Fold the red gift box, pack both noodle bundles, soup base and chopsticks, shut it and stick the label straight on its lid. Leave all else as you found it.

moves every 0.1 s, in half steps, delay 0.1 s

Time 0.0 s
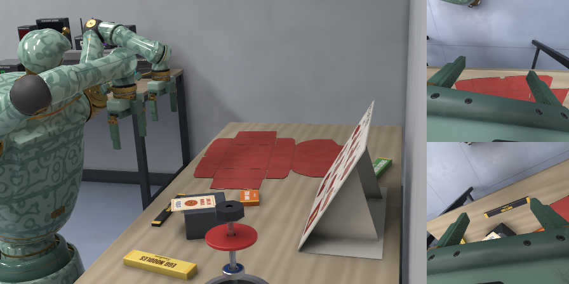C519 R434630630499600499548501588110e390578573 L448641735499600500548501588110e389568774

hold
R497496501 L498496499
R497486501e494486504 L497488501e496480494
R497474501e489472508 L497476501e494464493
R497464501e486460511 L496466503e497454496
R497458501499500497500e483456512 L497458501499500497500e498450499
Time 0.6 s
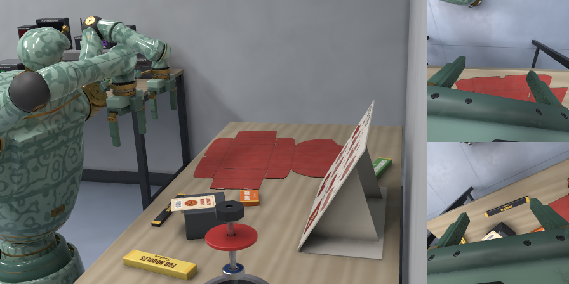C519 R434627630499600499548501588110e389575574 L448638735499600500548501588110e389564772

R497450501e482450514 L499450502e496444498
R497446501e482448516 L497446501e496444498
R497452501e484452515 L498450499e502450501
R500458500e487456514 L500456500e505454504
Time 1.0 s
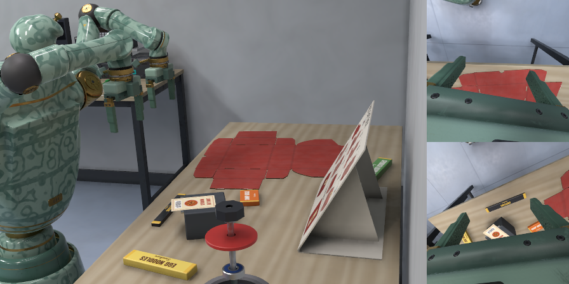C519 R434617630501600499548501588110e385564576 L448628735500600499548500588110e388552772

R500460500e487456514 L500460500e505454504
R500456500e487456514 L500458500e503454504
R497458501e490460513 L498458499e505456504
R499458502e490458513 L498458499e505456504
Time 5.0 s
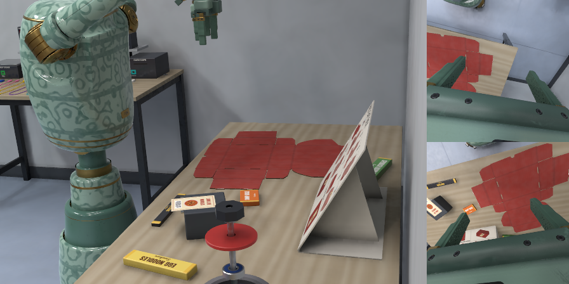C519 R495574705499600499528501596110e446520652 L486585811500600499528501596110e423506838

B516540518
B513532514
B510524510
B506514506
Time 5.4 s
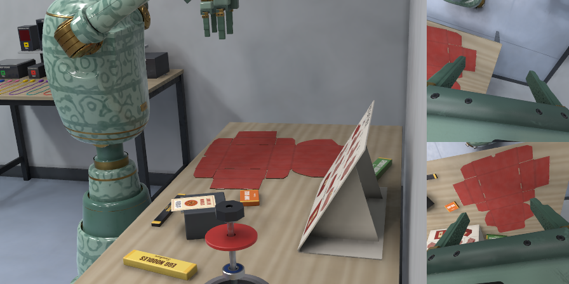C519 R508574727499600499522501597110e461520670 L493585832500600499523501597110e428506855

hold
hold
hold
hold
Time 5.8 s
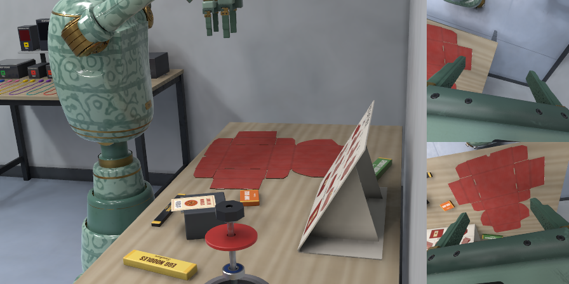C519 R510574730499600499521501598110e465520674 L494585835500600499522501598110e430506858

hold
hold
hold
hold
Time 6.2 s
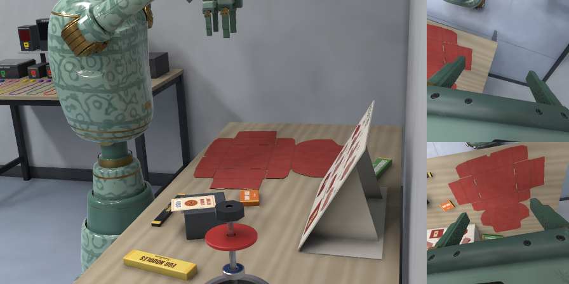C519 R510574731499600499521501598110e465520674 L494585836500600499522501598110e430506858

L500500500
L502504505496496498500
L505512513492492498500e494522522
L507520519488486497500e493538534
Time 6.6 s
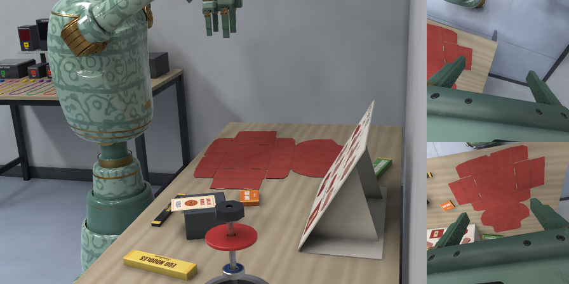C519 R510574730499600499521501598110e464520674 L495586836500600499521501598110e429507859

L509530522485482495500e491552542
L514542522479480497500e492568549
L517558519477478498500e500584551
L522572510476476500500e507596550
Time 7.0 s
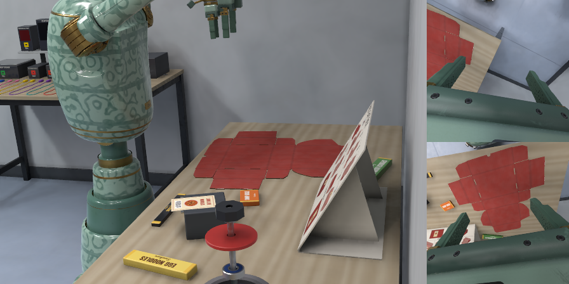C519 R510574730499600499521501598110e465520674 L497592840503599487509513599110e428518868

L527586495472478502500e521606545
L531596477473482505500e536616537
L535604455476488509500e551616524
L539604432480494510500e569614508
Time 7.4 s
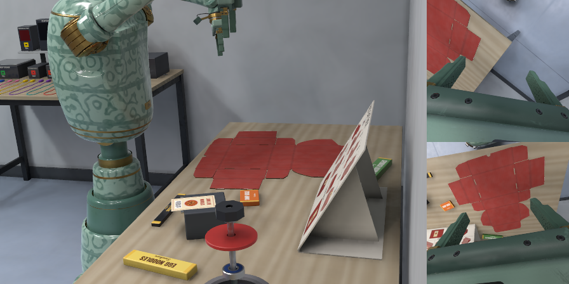C519 R510574730500600499521501598110e464520674 L502610839505595468493532594110e432540877

L541602413485500513500e584606491
L543594396492506512500e597596477
L541586386498510510500e603578460
L540570384505516504500e607554447
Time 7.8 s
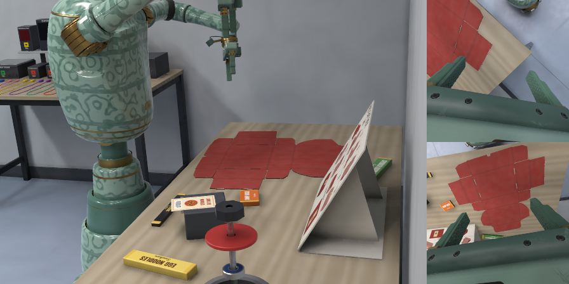C519 R510574730499600499521501598110e464520674 L511632822496590457489542590110e450563876

L539556390513518502500e608532436
L538544401519520498500e602514429
L538532416520520494500e593498425
L537520431522518491500e579486427
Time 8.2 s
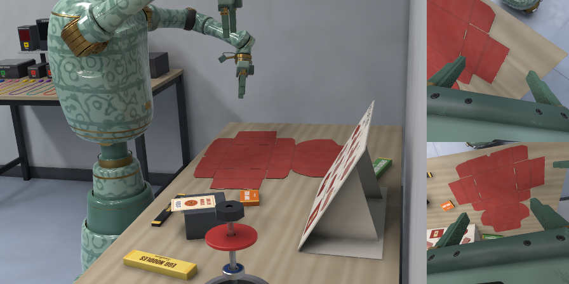C519 R510574730499600499521501598110e464520674 L519645798488593465500535594110e473572862

L537510446524516487500e566478432
L534504461524514487500e553474439
L532500471519512487500e539474450
L526496482517510488500e528476460
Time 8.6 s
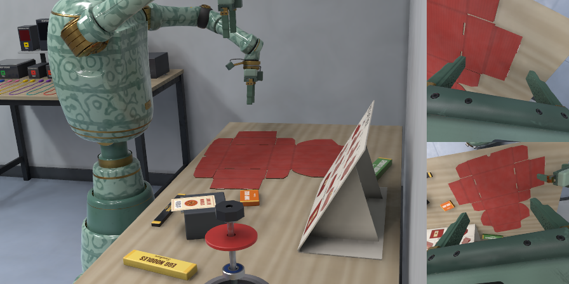C519 R510574730499600499521501598110e465520674 L527648786492598483514518597110e488568847

L519494489511506490500e521482470
L509496495507504494500
L503498499
L502498501500500500500
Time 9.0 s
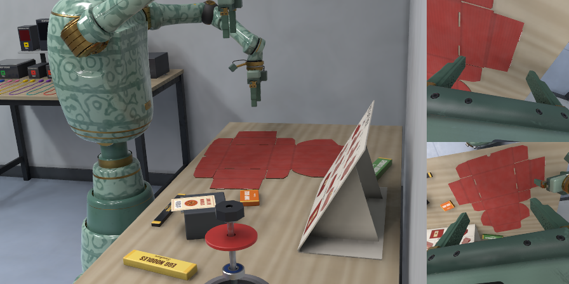C519 R510574730499600499521501598110e465520674 L531648783498600492520508598110e492564841

hold
hold
hold
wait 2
R497500505504502502500 L498498499
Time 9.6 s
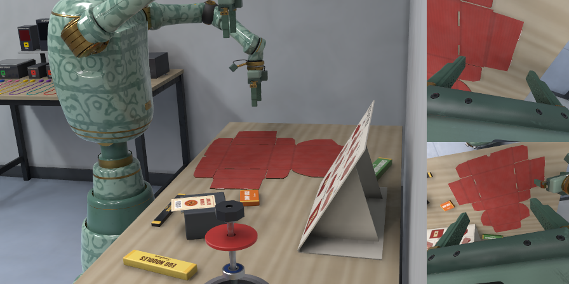C519 R510574730499600499521501598110e464520674 L532648783498600492520508598110e492564841

R497504512508504502500e502502496
R495506520514508502500e503502495
R493506528518514504500e503506493
R492506536524518509500e504510491
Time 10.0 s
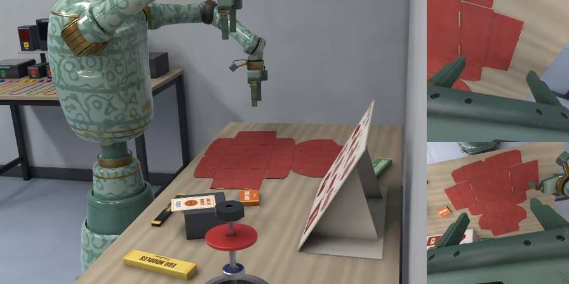C519 R509575734498600507526494596110e465521673 L532647783498600492520508598110e492564841

R490504544530522512500e503510488
R490500553535528515500e504512486
R489494561541534517500e505516480
R489486566546540524500e506518478
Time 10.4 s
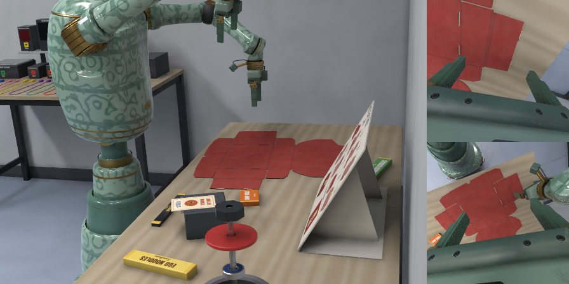C519 R508576744492595530544476587110e466523671 L532648783498600492520508598110e492564841

R493478570550546530500e504518478
R500466571554552537500e505520476
R508454568555558546500e506526474
R520444560557564556500e504526473
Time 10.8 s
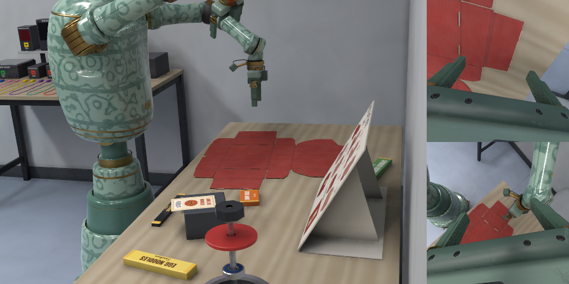C519 R507571759489575565577465553110e467527667 L532647783498600492520508598110e492564841

R536436550560570564500e504526473
R553432534560574573500e503528470
R571436514561576582500e502532468
R586448492561578591500e501530470
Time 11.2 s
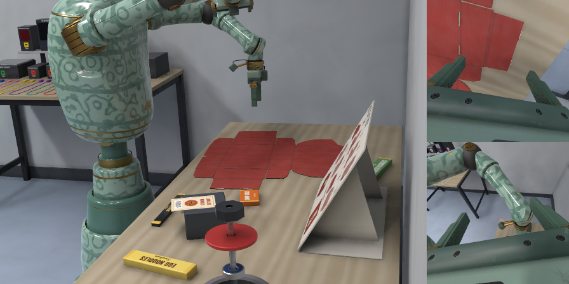C519 R516558768504539592600500496110e467532662 L532648783498600492520508598110e492564841

R599464469562580598500e499530469
R606488449562580603500e500532471
R607516429561580604500
R599546412558580605500
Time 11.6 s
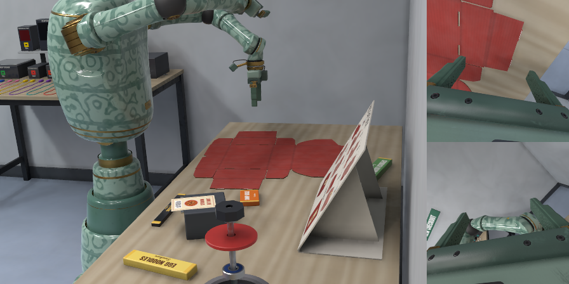C519 R537553761542513590558572462110e468537656 L532647783498600492520508598110e492563841

R586576399558580605500
R564600393555580604500
R538618387551580602500
R514622383547578597500
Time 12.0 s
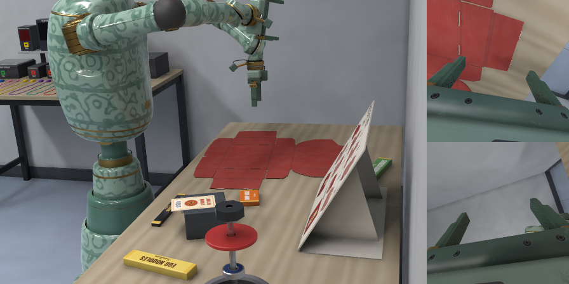C519 R553570740574527561472596491110e467545650 L532648783498600492520508598110e492563841

R493620375546580595500
R474610373544582589500
R456600379543582582500e479514461
R441588392537578575500e480516464
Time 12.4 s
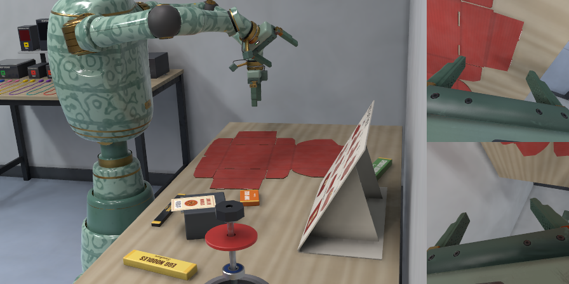C519 R551594713571562532432553550110e464549643 L532647783498600492520508598110e492563841

R429580407531572570500e477512465
R422572417525566565500e479508470
R419580415520564560500e477514469
R416604402514564560500e472528465
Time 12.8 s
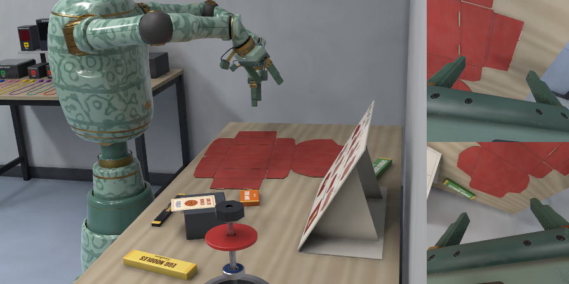C519 R536611694547587517454508589110e459552635 L532647783498600492520508598110e492564841

R411626389510566558500
R408632386507564554500
R412614401505554546500
R423586424502542534500
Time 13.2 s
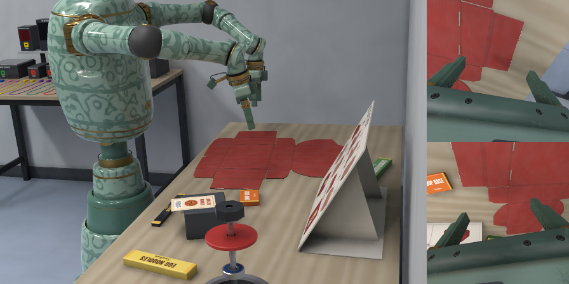C519 R517637671515598509500491600110e452560628 L532648783498600492520508598110e492564841

R444558451500530524500
R466532473500516513500
R487510490
R496500498499500502500
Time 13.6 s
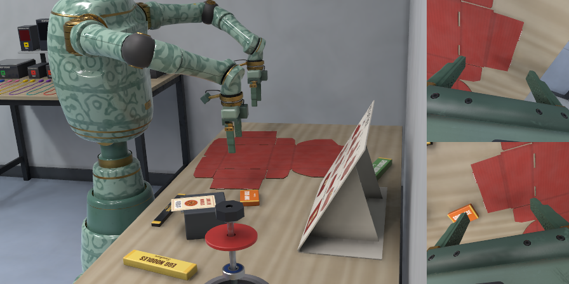C519 R507648662502600508520491598110e448564624 L532647783498600492520508598110e492564841

hold
hold
hold
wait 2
R499498502
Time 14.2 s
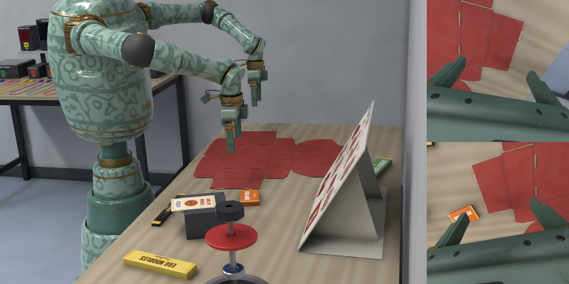C519 R507648662501600508520492598110e448564624 L532647783498600492520508598110e492564841

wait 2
R500504500500500500486 L500506500500500500486
R500538500 L500538500
R501574498 L497574501
R501592498499502497500 L497592501
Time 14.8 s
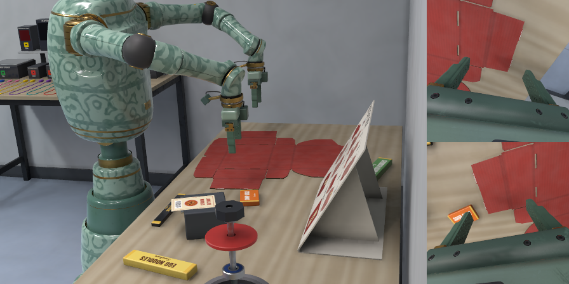C519 R507651662501600508520492598096e448566624 L532651783498600492520508598096e493565840

R500586500 L500586500
R498554499 L500552500
L499516502
R498500499500500500500
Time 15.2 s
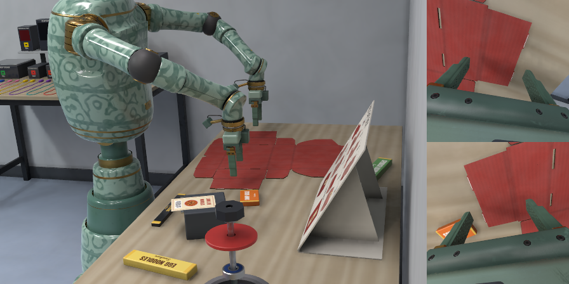C519 R507667662502600508520492598096e450576628 L532667783498600492520508598096e493575836

hold
hold
R499532502 L499532497
R497562501e510532520 L495560496
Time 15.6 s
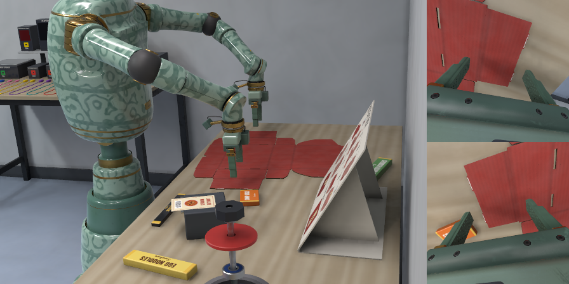C519 R507668662502600508520492598096e450576628 L532668783498600492520508598096e493575836

R497562501 L495562497
R500540500 L498540499
R499520502 L499520502
hold
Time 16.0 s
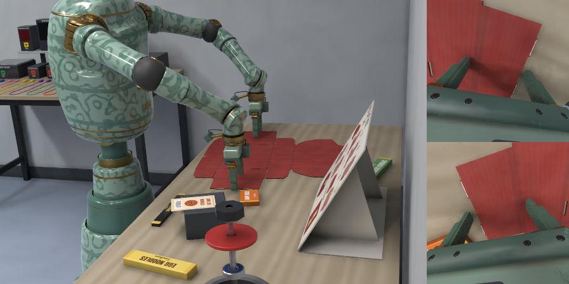C519 R506679662501600508520492598096e452582631 L531678783498600493520508598096e493581832

hold
R500504504 L498506495
R502502510 L496502489
R502502514 L496502485
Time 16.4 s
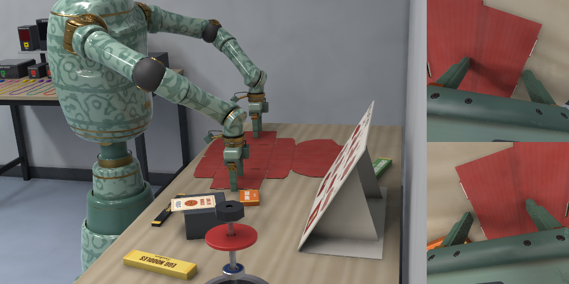C519 R506679662502600507520493598096e452582632 L531678783499600494520506598096e494582831

R504500520 L495500482
R502496514 L496496485
R500488509 L498488490
R502476510500500500500 L496476489498500499500
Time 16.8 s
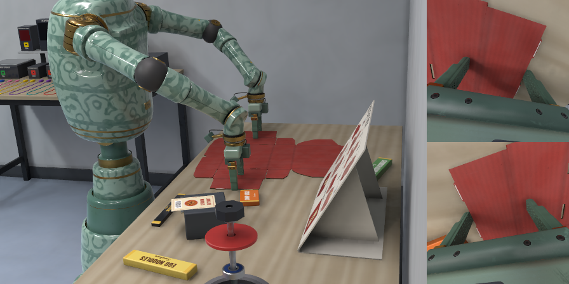C519 R507679664501600506520494598097e453582633 L531678781498600494520506598097e494582830

R502466514496500500500 L495466487503500499500
R503462521490500502500 L494462480510500498500e516470481
R504462529485500504500 L494462471517500497500
R504466533485500504500 L494466466515500496500
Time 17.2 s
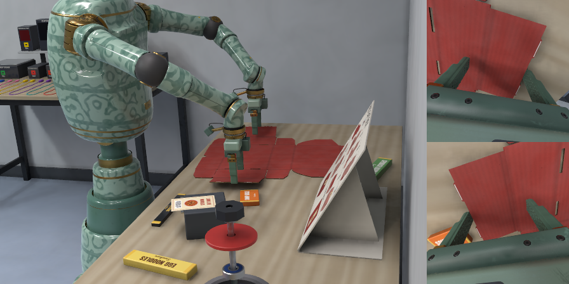C519 R507673665500600501520499598097e455578633 L531673780500600499520501598097e495577830

R501474536490500502500 L489472466510500498500
R482482538496500500500 L471482477504502500500
R456492537 L448492493
R433498539 L427498505
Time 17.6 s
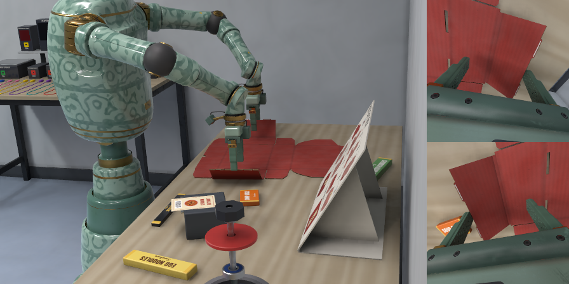C519 R507667670499599489520511597097e459573637 L528666776502599511520489597097e498572824

R423500536 L417500511
R432496527e487488481 L428496517
R443498522 L442496515
R466498511 L466498511
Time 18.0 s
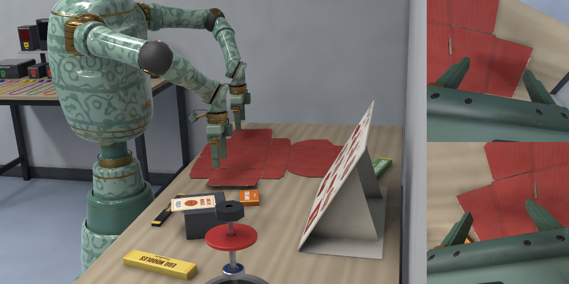C519 R492667677499600491521509597096e457571633 L513666778502600509520491597096e496571831

R487502498502500501500 L489502508497500501500
R495516482506500501500 L502516519495500502500
R494526471512500499500 L505526531488500503500
R491520463520500496500 L506520538480500504500
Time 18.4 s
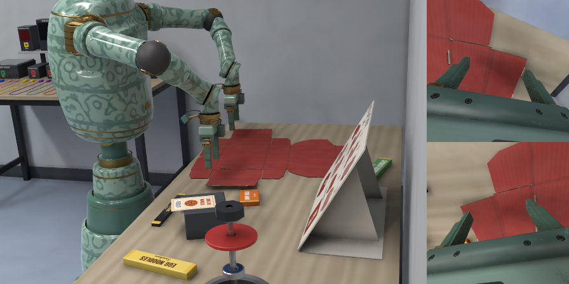C519 R488668677499600493521507598096e454572631 L509667781501600507520493598096e494571836

R490504460525500494500 L507506541476500504500
R492484465518500495500 L506486534483500503500
R500472476506500496484 L508472520493500501484
R531480499 L528480489e514484485
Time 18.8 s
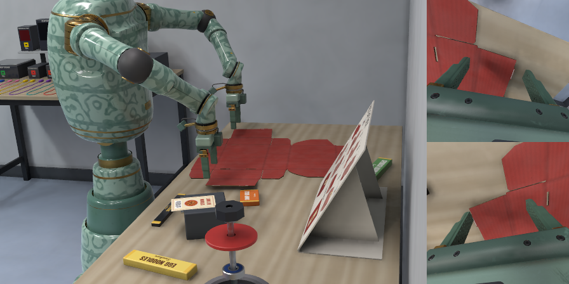C519 R486669669502600507521493598096e443573621 L511669789499600493520507598096e487572847

R563498521 L549498457e535498450
R581506530 L564506440
R581506530 L563506437
R578504531500500500500 L560502438
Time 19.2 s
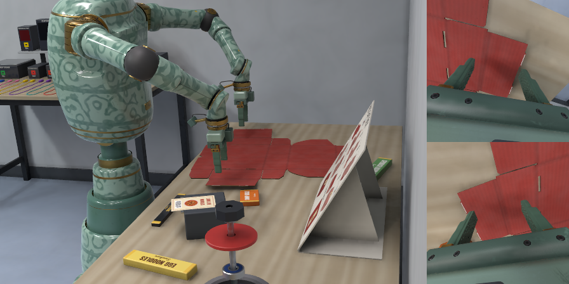C519 R497668671502600507521492598080e450574627 L520667782498600492520508598080e492572840

R578504531 L560504440
R580504532 L561506441
R575504529 L558506443
R547502518 L535502464
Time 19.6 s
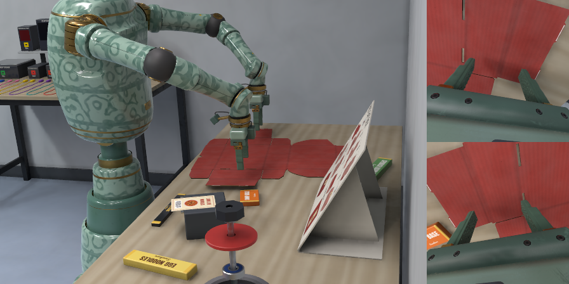C519 R514669678502600508521492598080e460578640 L533668769498600492520508598080e498576824

hold
L500498500
R498498499
R505500498 L503500499
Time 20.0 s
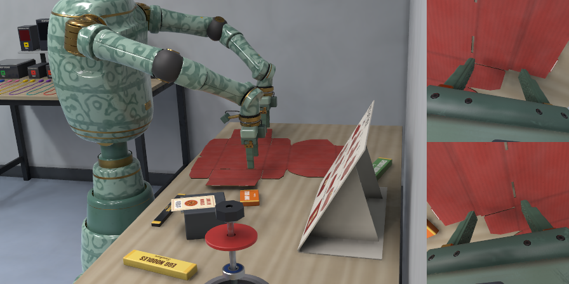C519 R520669680502600507521492598080e463580645 L538669764498600492520508598080e499578818

R525500490 L520500490
R544500481500498500500 L542498482500498500500
R558500476 L552500478
R555500477 L551500478
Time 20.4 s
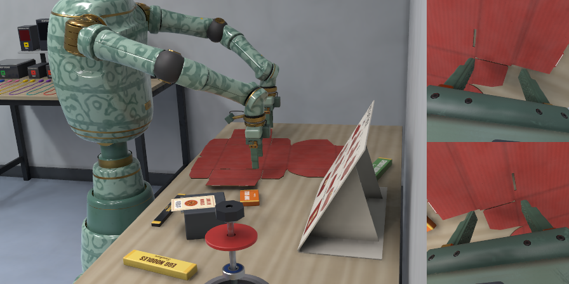C519 R526669678502600507520492598080e465581649 L542669762498600492520508598080e500579813

R533498487 L531500486
hold
R500498500
hold
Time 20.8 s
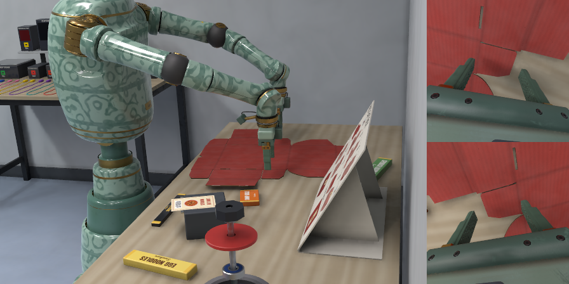C519 R533669675502600508520492598080e467584657 L549669759498600492520508598080e500582804

hold
hold
R462494482500500500516e482478445 L470496530500500500516
R424492464e459462396 L442492561
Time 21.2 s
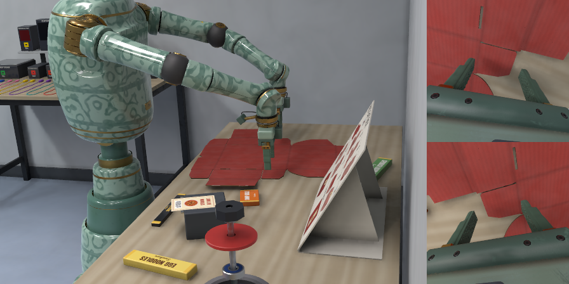C519 R533669675502600507520492598080e467584657 L549669759498600492519508598080e500582805

R402490455e445462387 L426490576e489460612
R399492456e440470403 L425490575
R403492456e437472414 L426492576
R411492460 L431494571
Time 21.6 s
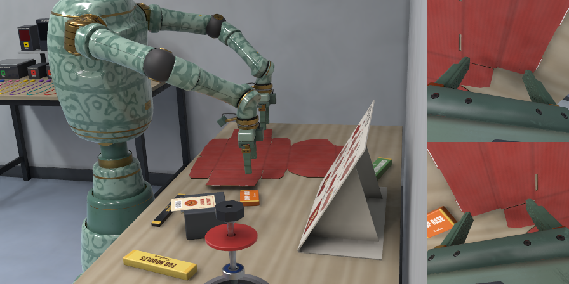C519 R515668667502600507520493598096e457577635 L536667773499600492519508598096e497575826

R440494476 L454496545
L481498517
R496502498
L500500500
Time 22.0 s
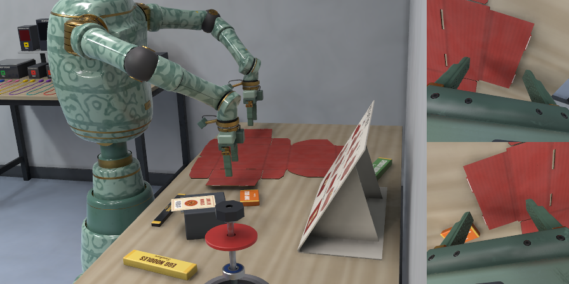C519 R503667661502600507520492598096e449574626 L527666783499600492519508598096e493572838

hold
hold
L497498501
R498498499 L499498502
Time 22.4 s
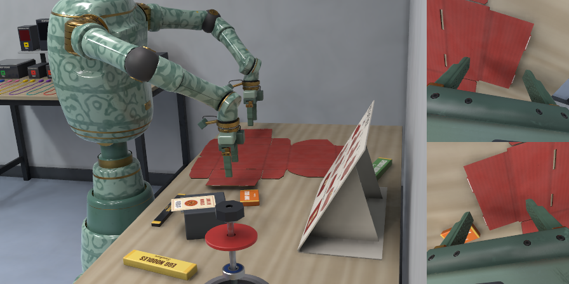C519 R503667661502600508520492598096e449574626 L527666783498600492519508598096e493572837

R498498499 L499498502
hold
hold
hold
R499536502 L497534501
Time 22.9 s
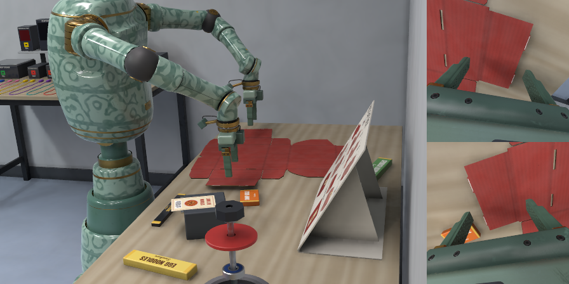C519 R503667661502600508520492598096e448574625 L527666783498600492519508598096e493572838

R498566504 L495566502
R499560502 L497560501
R501534503 L501532498
R499514506 L498512495
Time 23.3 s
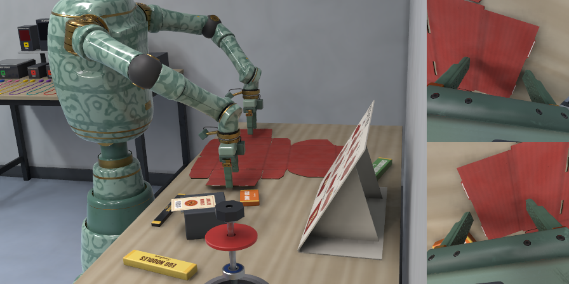C519 R503677662501600508520492598096e450580628 L526676783498600492519508598096e493578835

R500502509 L495504491
R503498512 L497500488
R502500514 L498498486
R501498512 L498496490
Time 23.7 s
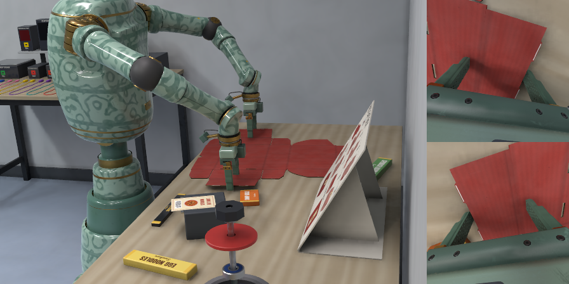C519 R503678663502600508520492598096e451581630 L526678781498600492519508598096e493579833

R500494509 L497494492
R501486512 L496486489500500500500
R501476516500500500500 L496476485501500498500
R503470521493500501500 L495470478505500498500
